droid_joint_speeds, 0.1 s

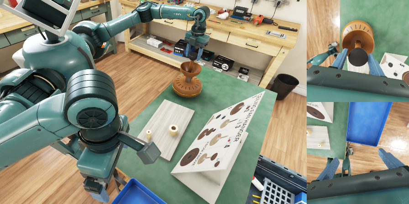R joints 135 63 -106 88 -70 115 -154, 413 -395 352, 0 0 -100, 0 -100 0, 110. L joints 113 38 -106 61 -73 97 83, 572 311 249, 0 -1 -100, 88 -48 1, 56. Torso joints 344. Base. Camera 520 -535 717, -13 69 -71, 98 20 2

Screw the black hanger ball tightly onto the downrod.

[0.00, 0.00, 0.00, 0.00, 0.00, 0.00, 0.00, 0.00, 0.04, -0.03, -0.09, -0.04, 0.07, -0.02, 2.05, 0.49, 0.000, 0.000, 0.000, 0.00]
